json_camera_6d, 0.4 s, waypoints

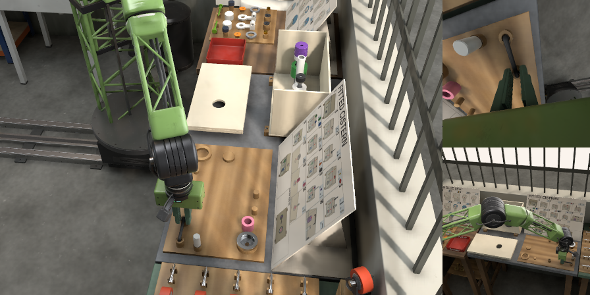R -95 189 1212, 3 70 71, -99 -8 11, 15. Base. Camera 1819, -2 -70 -71
{"arm": {"position": [-0.095, 0.189, 1.212], "rotation": [-0.133, 0.707, -0.695, -0.991, -0.077, 0.111], "gripper": 0.015}, "base": [0.000, 0.000, 0.000]}

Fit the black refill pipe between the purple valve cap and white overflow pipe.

{"arm": {"position": [-0.095, 0.189, 1.212], "rotation": [-0.134, 0.703, -0.698, -0.991, -0.077, 0.112], "gripper": 0.000}, "base": [0.000, 0.000, 0.000]}
